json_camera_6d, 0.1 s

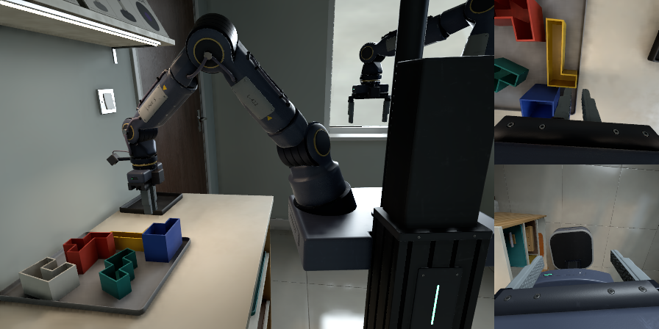R 436 -164 1032, 4 96 27, 100 -3 -2, 110. L -273 123 808, 3 96 26, 17 -27 95, 17. Base. Camera 431, -3 -96 -27
{"right": {"position": [0.436, -0.164, 1.032], "rotation": [0.009, -0.266, 0.964, 0.999, -0.031, -0.018], "gripper": 0.110}, "left": {"position": [-0.273, 0.123, 0.808], "rotation": [-0.986, -0.013, 0.169, 0.166, -0.266, 0.950], "gripper": 0.017}, "base": [0.000, 0.000, 0.000]}

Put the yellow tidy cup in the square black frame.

{"right": {"position": [0.436, -0.164, 1.032], "rotation": [0.009, -0.266, 0.964, 0.999, -0.031, -0.017], "gripper": 0.110}, "left": {"position": [-0.274, 0.134, 0.811], "rotation": [-0.986, -0.014, 0.169, 0.166, -0.267, 0.949], "gripper": 0.017}, "base": [0.000, 0.000, 0.000]}
